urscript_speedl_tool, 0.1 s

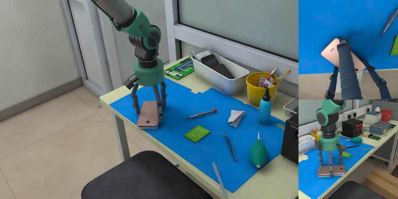R -58 690 965, 0 100 0, 99 0 -15, 105. Camera 710, -6 55 83, 99 11 0

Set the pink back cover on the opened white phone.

speedl(in_tool([-0.007, 0.004, 0.011, 0.00, 0.00, 0.00]), a=5)
rq_move(52)
